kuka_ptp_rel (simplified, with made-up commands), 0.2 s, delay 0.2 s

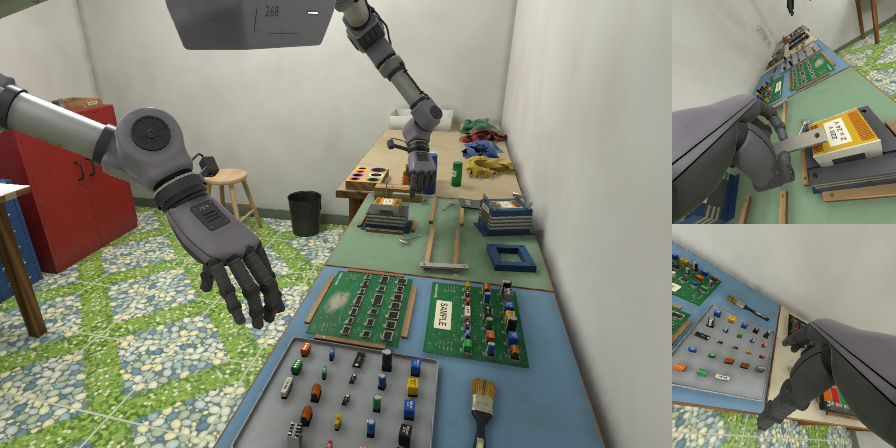R joints -66 53 136 -17 -39 66, 219 -350 999, 0 0 -100, 100 0 0, 96, tips 15 -12 123, 26 105 124, 5 106 125, -16 106 122, -40 102 103. L joints -47 64 91 136 -43 -113, 156 444 869, 4 -19 -98, -51 84 -18, 6, tips 15 -31 108, 22 -59 109, 5 -44 63, -12 -42 56, -28 -40 51. Torso joints 618. Base. Camera 590 -708 1316, -48 78 -40, 86 51 -2

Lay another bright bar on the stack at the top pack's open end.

R: PTP_REL {A1 0.82, A2 -1.72, A3 0.33, A4 1.55, A5 -0.23, A6 -2.91}
L: PTP_REL {A1 3.40, A2 -3.41, A3 -4.15, A4 -3.60, A5 -3.51, A6 -0.36}
L: GRIP(0.0)
